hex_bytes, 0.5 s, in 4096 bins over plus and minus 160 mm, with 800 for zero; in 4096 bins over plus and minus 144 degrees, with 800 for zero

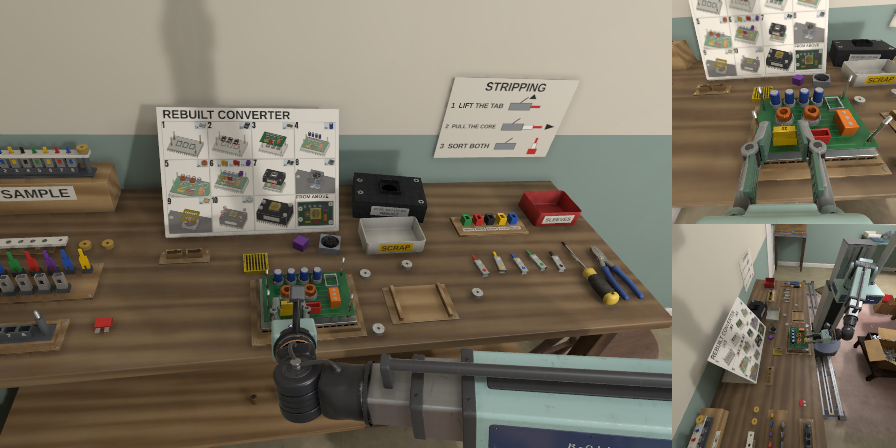R -27 672 547, -14 35 93, 99 1 14, 34. Base. Camera 753, 6 64 76, 100 -9 0

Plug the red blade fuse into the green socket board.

9F47297717FB7D6812A5D800800800
